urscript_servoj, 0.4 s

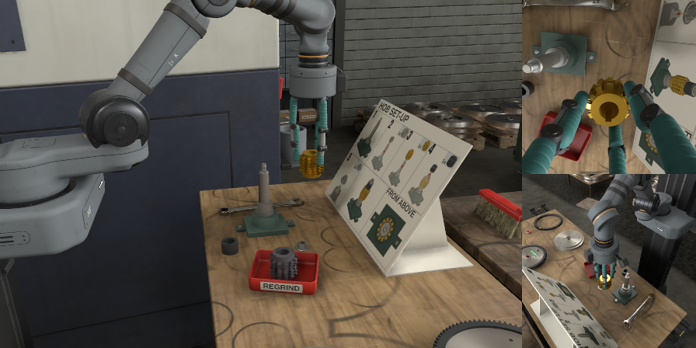R joints -10 -10 35 77 -22 80 38, 614 173 191, 0 1 -100, 65 76 0, 51. Torso joints 791. Base. Camera 352 -817 538, 13 92 -36, 99 -15 -2
servoj([-0.1777, -0.1681, 0.6152, 1.3438, -0.3919, 1.3946, 0.6612])
rq_move(153)
set_torso([0.791])
set_base([0.000, 0.000, 0.0000])

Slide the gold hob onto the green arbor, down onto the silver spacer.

servoj([-0.3083, -0.0588, 0.4400, 1.5156, -0.4001, 1.3975, 1.4896])
rq_move(178)
set_base([0.000, 0.000, 0.0001])
